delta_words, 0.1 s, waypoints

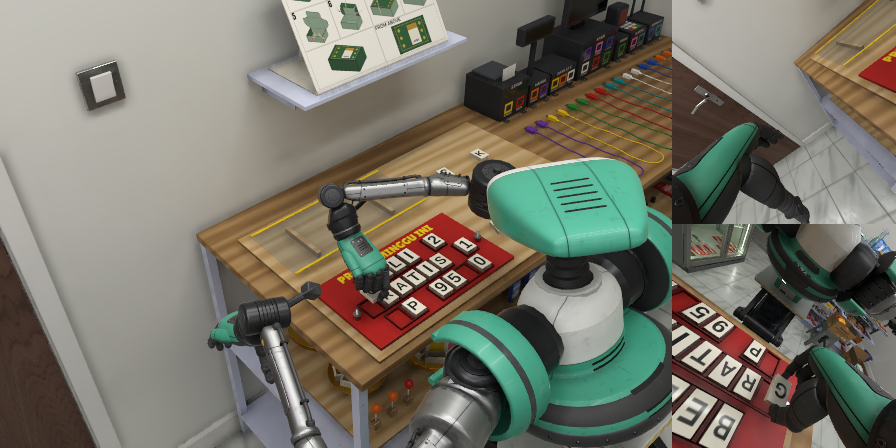R 30 983 1025, 0 100 0, 63 0 -77, 25, tips 15 19 124, 15 73 125, 6 45 62, -10 43 56, -22 42 51. L -194 918 795, 0 100 0, 64 -1 -77, 96, tips 15 12 123, 21 -106 124, 4 -106 125, -13 -107 122, -28 -104 102. Base. Camera 1898, -3 62 79, 100 5 0

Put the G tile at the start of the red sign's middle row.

R right 1 away 1 tipaway 0 close 15t501514497i502485497m500499501r501500500l501499501 L right 2 up 1 away 2 tipaway 0 B500500500
